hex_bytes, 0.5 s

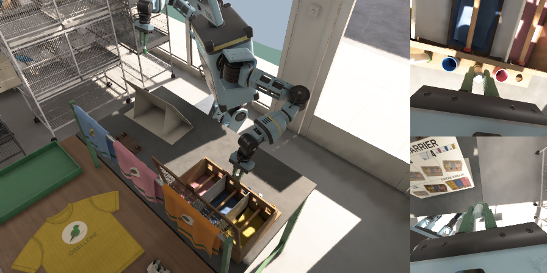R -369 878 1637, -16 96 -21, -79 0 62, 21. L 156 1148 845, -18 97 -17, -73 -1 69, 21. Base. Camera 1242, 0 72 70, 100 0 0

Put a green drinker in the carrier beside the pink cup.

800800800800800800D917E4801857800800800D86800800800
